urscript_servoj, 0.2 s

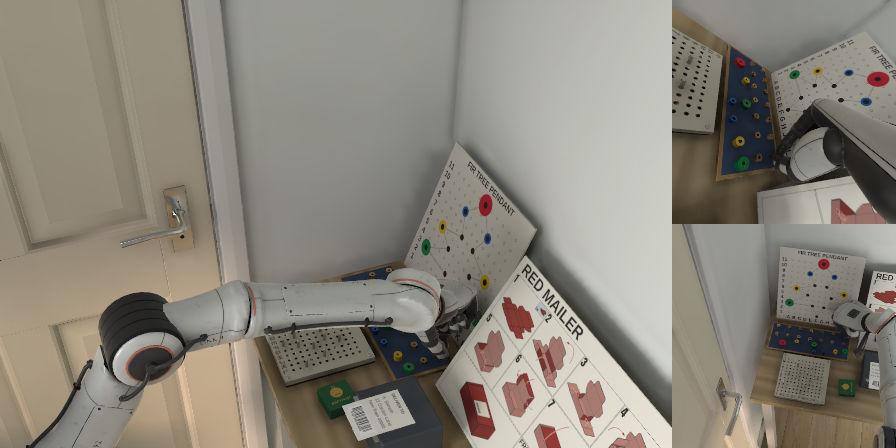R joints 30 25 82 25 49 -92, 728 -279 41, 17 -20 -97, 92 38 8, 0, tips 21 53 176, 23 76 178, 9 61 101, -14 57 90, -30 56 81. Torso joints 278. Base. Camera -246 -789 1169, 63 48 -61, 60 -80 -2
servoj([0.5300, 0.4419, 1.4263, 0.4359, 0.8533, -1.6009])
rq_move(255)
set_thumb([0.021, 0.053, 0.176])
set_index([0.023, 0.076, 0.178])
set_middle([0.009, 0.061, 0.101])
set_ring([-0.014, 0.057, 0.090])
set_little([-0.030, 0.056, 0.081])
set_torso([0.278])
set_base([0.000, 0.000, 0.0000])

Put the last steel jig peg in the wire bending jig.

servoj([0.5295, 0.4364, 1.4114, 0.4171, 0.8719, -1.5877])
set_thumb([0.022, 0.060, 0.175])
set_index([0.024, 0.070, 0.177])
set_middle([0.009, 0.061, 0.097])
set_ring([-0.014, 0.057, 0.086])
set_little([-0.029, 0.057, 0.077])
